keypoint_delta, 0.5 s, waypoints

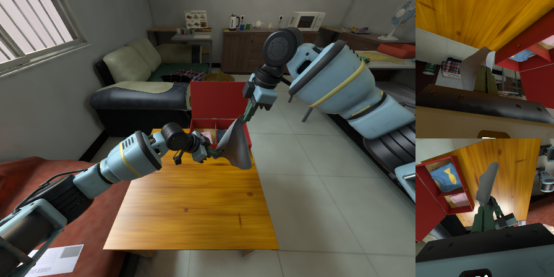R 134 280 384, -17 98 8, 0 8 -100, 2. L 26 456 367, 63 73 26, -29 -9 95, 2. Base. Head 0 45. Camera 1234, 0 71 71, 100 0 0

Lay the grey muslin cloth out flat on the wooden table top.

R500499500500501495501500504 L515528491519475512519474521 B500500500 E501500
